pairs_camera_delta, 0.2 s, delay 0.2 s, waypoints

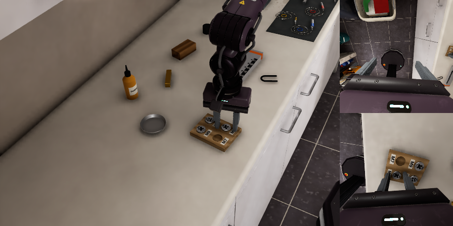R 149 31 968, 9 72 69, -95 -15 28, 36. L 442 27 525, 9 72 69, -76 -39 51, 110. Camera 732, -9 -72 -69

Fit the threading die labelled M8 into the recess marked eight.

R: position x=-2 y=-10 z=-9 rotation rx=-0.1 ry=-0.1 rz=+0.1 grip=+40 | L: position x=+0 y=-1 z=+0 rotation rx=+0.0 ry=-0.1 rz=+0.1
